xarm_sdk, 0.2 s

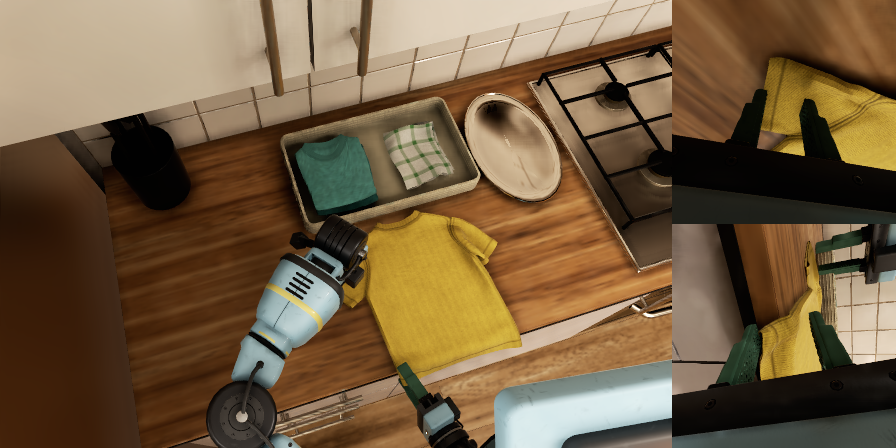R 399 201 917, 86 44 -27, 23 13 96, 49. L 583 320 941, -1 0 -100, 77 -64 -1, 34. Base. Camera 248 345 1944, 42 -2 -91, -3 -100 1
right.set_servo_cartesian([399.3, 201.0, 916.8, 105.4, 0.4, 117.4])
right.set_gripper_position(378)
left.set_servo_cartesian([583.4, 320.4, 940.6, -179.6, 0.3, 50.1])
left.set_gripper_position(265)
base.move(0.0, 0.0, 0.0)

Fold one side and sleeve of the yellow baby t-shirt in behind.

right.set_servo_cartesian([396.8, 200.1, 923.7, 105.4, 0.4, 117.4])
right.set_gripper_position(317)
left.set_servo_cartesian([583.4, 320.4, 935.3, -179.7, 0.3, 50.1])
